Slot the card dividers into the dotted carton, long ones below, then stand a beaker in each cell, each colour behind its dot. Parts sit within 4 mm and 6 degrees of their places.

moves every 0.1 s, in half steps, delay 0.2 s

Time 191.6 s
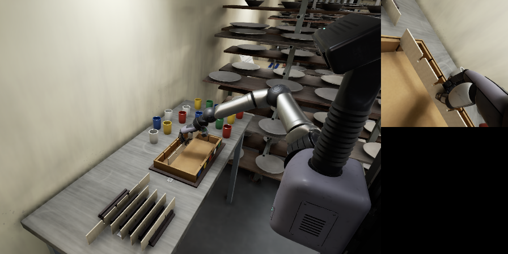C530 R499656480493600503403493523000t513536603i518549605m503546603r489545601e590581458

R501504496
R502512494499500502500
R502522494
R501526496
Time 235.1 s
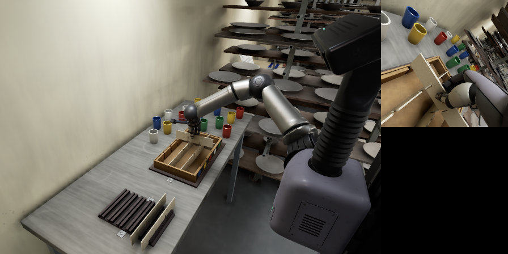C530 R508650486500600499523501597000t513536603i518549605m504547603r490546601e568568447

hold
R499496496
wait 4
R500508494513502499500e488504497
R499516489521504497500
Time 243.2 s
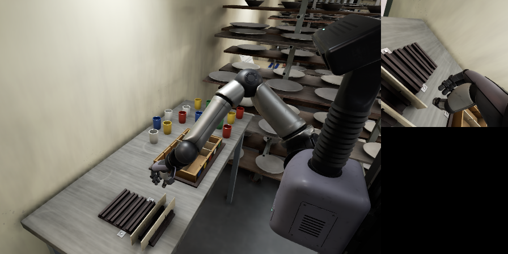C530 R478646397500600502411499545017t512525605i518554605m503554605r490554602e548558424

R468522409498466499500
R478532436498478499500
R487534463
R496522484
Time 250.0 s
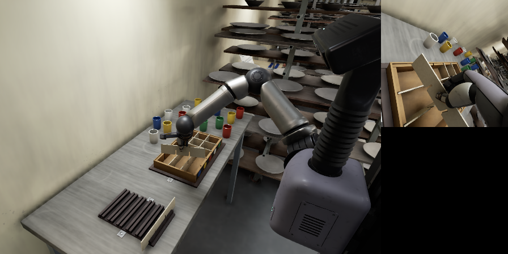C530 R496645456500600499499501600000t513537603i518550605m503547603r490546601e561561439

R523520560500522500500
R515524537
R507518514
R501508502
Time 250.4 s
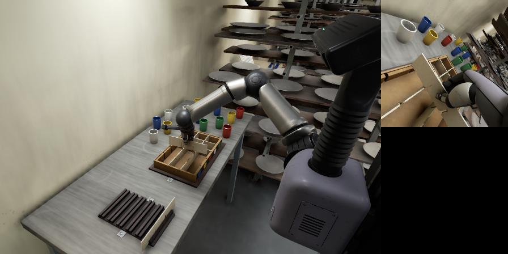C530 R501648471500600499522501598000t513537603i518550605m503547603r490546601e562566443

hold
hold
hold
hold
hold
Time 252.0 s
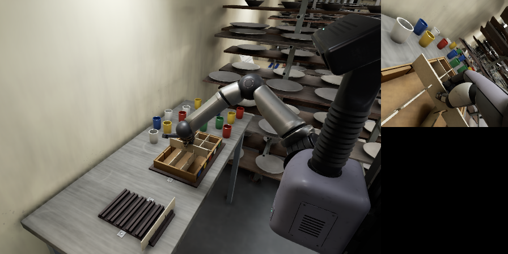C530 R501653471501599514521487597000t513537603i518550605m503547603r490546601e556566439

R499498496
hold
hold
hold
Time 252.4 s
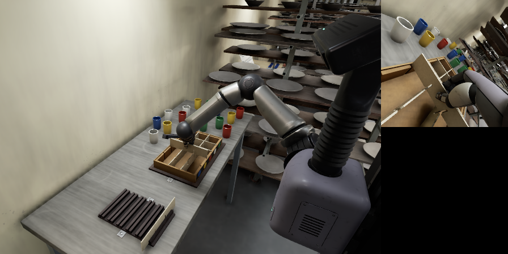C530 R502654471501599514521486597000t513537603i518550605m503547603r490546601e556566439

hold
R499500498
R499502498
R499504498
R501506496
hold
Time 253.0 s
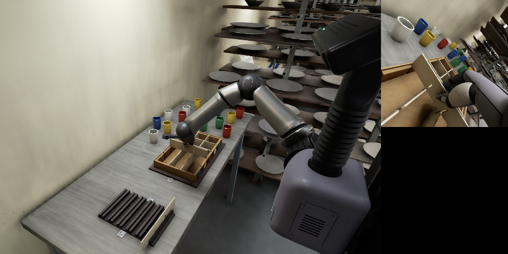C530 R501654471501599514521487597000t513537603i518550605m503547603r490546601e556567439

hold
hold
hold
R501500498498498501500
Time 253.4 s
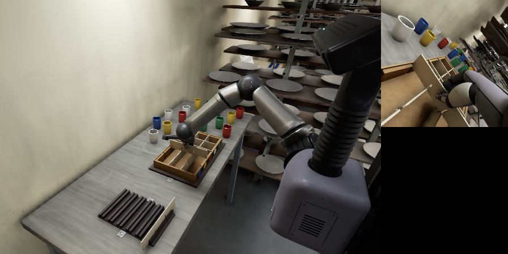C530 R501655471500599514521486597000t513537603i518550605m503547603r490546601e555567439

R500500500
R502500501499498502500
R502500501501498502500
R502498499501500504500
R501498496503500505500
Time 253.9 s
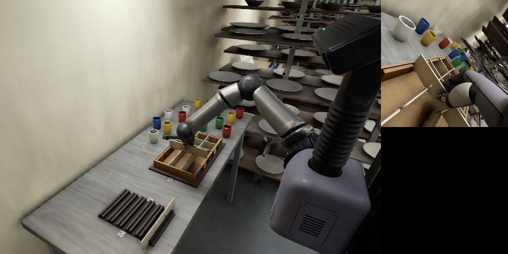C530 R501655471500599513520488597000t513537603i518550605m503547603r490546601e556567439

Re505502505
hold
hold
hold
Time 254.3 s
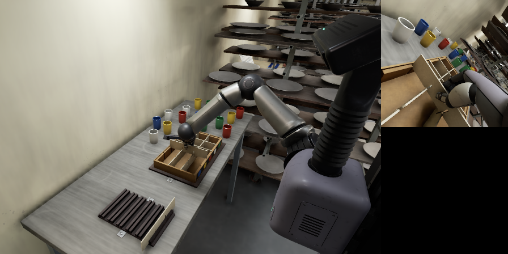C530 R502655471497599514520487597000t513537603i518550605m503547603r490546601e557567440

R501504496502500501500
R501512496504500501500
R501518496
R501522496
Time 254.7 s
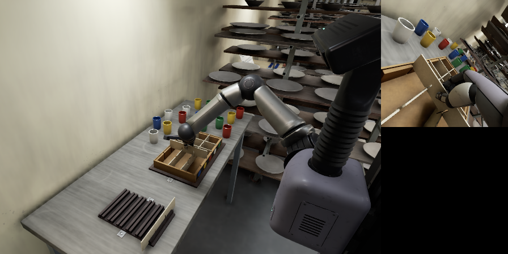C530 R502655471497599514520487597000t513537603i518550605m503547603r490546601e557567440

R501520496
R499518498
R501516498
R501516498
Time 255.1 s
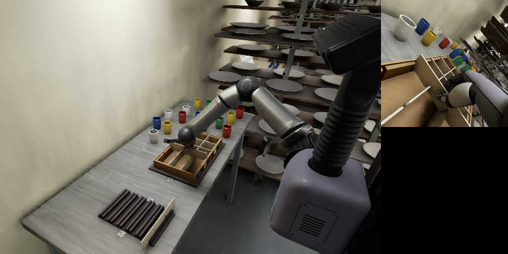C530 R501659471497599516520485597000t514537603i518550605m503547603r490546601e555569440

R501518498
R501518498
R501518498
R501516498
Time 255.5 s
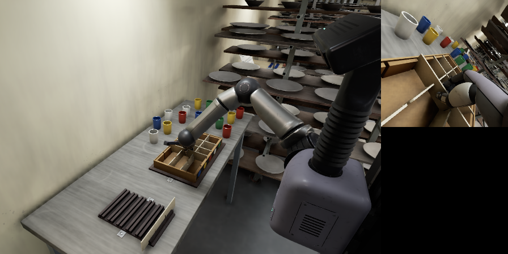C530 R502662471497599516520485597000t514537603i518550605m503547603r490546601e554571440

hold
hold
hold
Rt500505498i500498499m500498499r500499500
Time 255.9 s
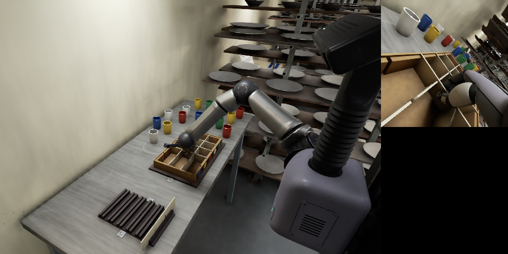C530 R502665471497599516520485597000t514537603i518551605m503547603r490546601e552572440

R501498498t500502500i500499500m500499500
R501496498t500499500i500501500m500501500r500501500
R501492498t500498500i500502500m500502500r500503500
R501482498t500497500i500503500m500503500r500505500
R499466498t500496500i500504500m500504500r500505500
R499444496500498500500t499491501i500503500m500505501r500505501e523470500
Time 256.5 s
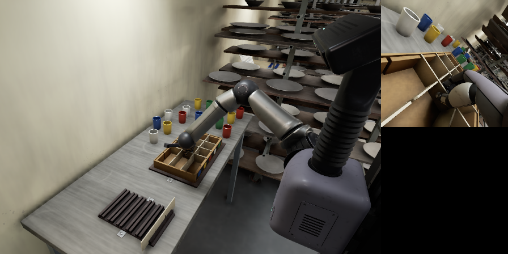C530 R502664471497599515520486597002t514536603i518552605m503549603r490547601e553572440

R498426491500496500500t499491501i500501500m500503502r500504501e532460498
R495422472501484498500i500499500m500502502r500503501e533452492
R490430446499472498500t500496500e528452487
R483452423499464496500e519460484
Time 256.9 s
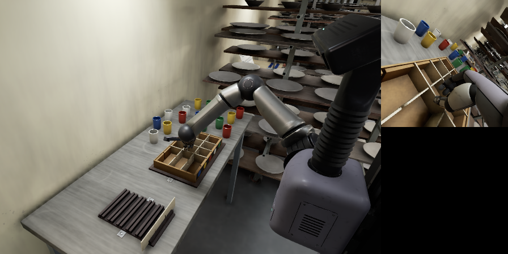C530 R501654470496599515518486597014t513527604i518555605m503553604r490553602e556567440

R479474409497458495500
R478490403497456495500
R477496401497454495500m500501500
R479498401497454495500
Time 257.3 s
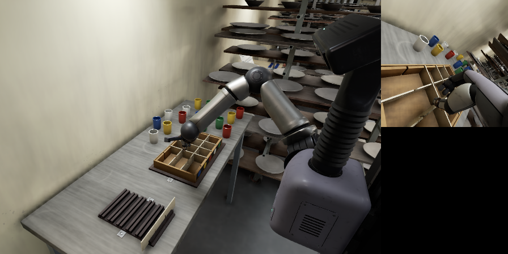C530 R498646455495599513491487599017t513525604i518554605m503554605r490554602e560558436

R477498401497454495500e492488483
R478498403495456497500
R476500403495456497500
R476500403497456497500
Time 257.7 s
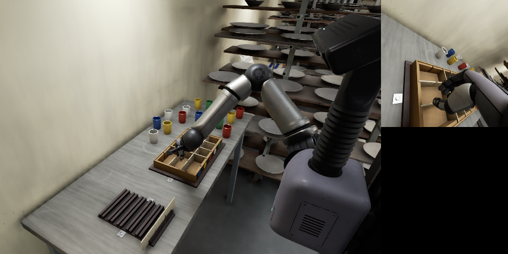C530 R495646439495599511467488594017t513525604i518554605m503555605r490554602e559556433

R477500401497454495500
R479498401497454495500
R478498403497454495500e484498481
R478498403495454497500
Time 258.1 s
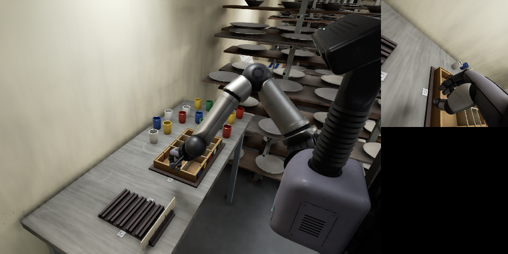C530 R490646419496600507439492579017t513525604i518554605m503555605r490554602e555554427

R478500403495454497500
R476498403495456495500
R476498403497456495500
R476500403497456495500
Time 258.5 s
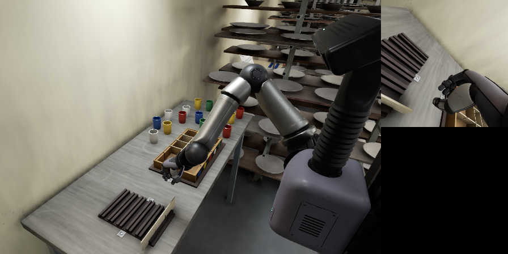C530 R486646402497600503419496558017t513525604i518554605m503555605r490554602e551554423

R478502403497454497500
R478512405497458497500e467518477
R480522412497462497500
R484532436499476498500
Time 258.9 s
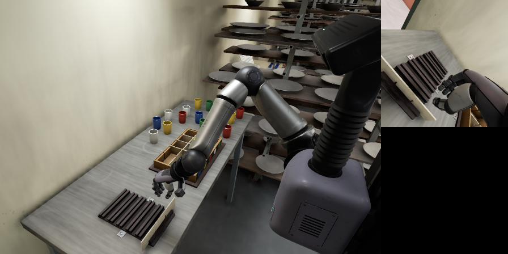C530 R483647387499600501407499537017t513525604i518554605m503555605r490554602e548555419

R491534463498488499500
R498524483
hold
hold
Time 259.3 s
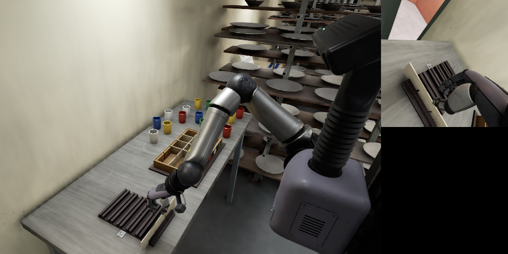C530 R481652376500600500403500523017t513525604i518554605m503555605r490554602e542559415

hold
hold
hold
R499500502
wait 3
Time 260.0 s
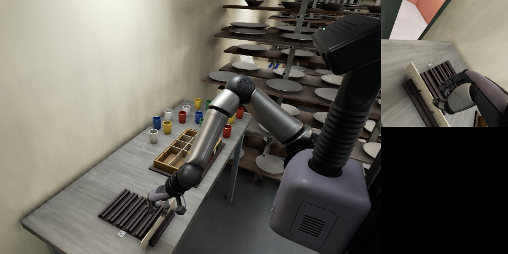C530 R481653376500600500403500523017t513525604i518554605m503555605r490554602e541560415

R501512498
R501526496
R501542496500498500500
R501548496
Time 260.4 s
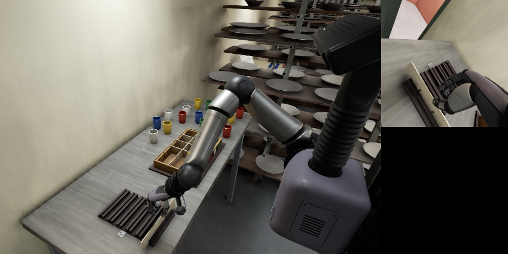C530 R481654376500600500403500523017t513525604i518554605m503555605r490554602e541560415

R501542496
R501528498
R501514498
hold
